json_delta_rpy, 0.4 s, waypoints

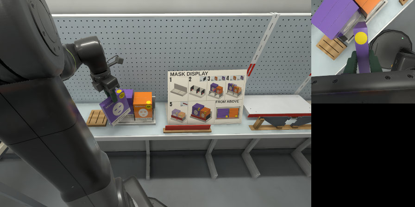R 404 -184 240, 3 -13 -99, -97 -26 0, 24. Base. Head -36 42. Camera -102 -50 653, 60 -43 -67, -59 -81 0

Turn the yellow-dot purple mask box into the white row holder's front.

{"arm": {"position": {"x": 27.4, "y": -15.3, "z": -0.1}, "rotation": {"roll": 1.9, "pitch": -4.6, "yaw": -35.5}, "grip": 0.00}, "base": {"forward": 0.0, "left": -0.1, "turn_left": 0.0}}
